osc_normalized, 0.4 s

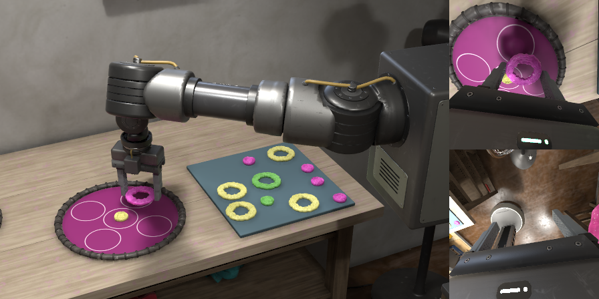R 448 -378 327, 0 0 -100, 0 -100 0, 110. L 477 559 50, 0 -1 -100, -53 -85 0, 71. Camera -933 779 1010, 82 -25 -51, -29 -96 -1

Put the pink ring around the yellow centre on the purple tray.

[0.000, 0.000, 0.000, 0.000, 0.000, 0.000, -1.00, -0.119, 0.261, -0.042, 0.010, 0.007, 0.034, -0.28]
